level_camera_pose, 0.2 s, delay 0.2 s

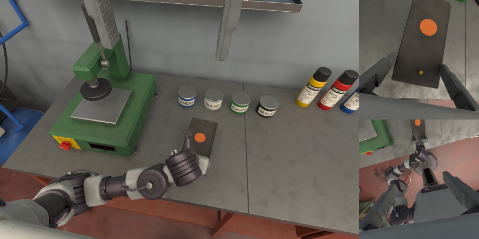R -15 98 180, 0 100 0, 98 0 -18, 104. L 47 623 317, 17 83 53, 96 -1 -29, 99. Camera 1605, 0 79 62, 100 0 0
R496525295500600500598500482104 L512656329517583553596499471099

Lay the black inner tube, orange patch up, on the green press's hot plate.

L490648343508582556599500486088
